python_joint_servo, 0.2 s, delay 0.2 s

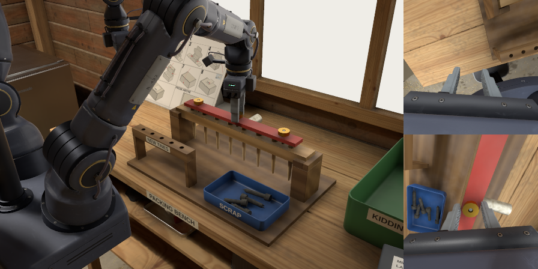R joints 3 33 9 83 -27 68 -96, 524 -227 1013, -1 1 -100, 93 37 0, 39. L joints -17 17 9 99 -21 75 11, 406 116 1101, 0 0 -100, -40 -92 0, 40. Torso joints 541. Base. Camera -239 -841 1492, 62 62 -48, 69 -72 -4
right.servo_j([0.051, 0.578, 0.156, 1.455, -0.464, 1.187, -1.681])
right.gripper.move(0.039)
left.servo_j([-0.304, 0.292, 0.163, 1.725, -0.372, 1.304, 0.187])
left.gripper.move(0.040)
torso.move(0.541)
base.move(0.000, 0.000, 0.000)

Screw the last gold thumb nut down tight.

right.servo_j([0.169, 0.592, 0.339, 1.464, -0.576, 1.214, -2.530])
right.gripper.move(0.017)
